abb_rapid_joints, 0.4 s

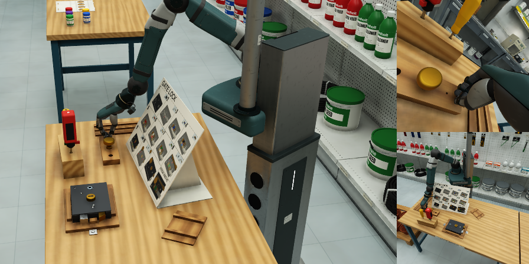R joints -43 50 113 -21 0, 444 382 37, 1 2 -100, 73 68 2, 0, tips 15 38 125, 24 53 125, 6 54 125. Torso joints 695. Base. Camera -1122 1404 1080, 63 -61 -48, -68 -73 3
MoveAbsJ [-43.2,49.6,113.2,-21.0,0.2], vmax, fine, tool0;
g_MoveTo 0.3;
Set_thumb [14.7,38.0,124.6];
Set_index [24.1,52.7,125.5];
Set_middle [6.1,53.8,125.1];
Set_torso [695.3];
Set_base [0.0,0.0,0.0];

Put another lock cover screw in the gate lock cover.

MoveAbsJ [-43.1,48.9,113.5,-20.8,0.1], vmax, fine, tool0;
g_MoveTo 0.0;
Set_thumb [15.7,41.8,123.8];
Set_index [23.4,50.6,124.7];
Set_middle [6.1,52.5,124.6];
Set_base [-0.1,0.0,0.0];
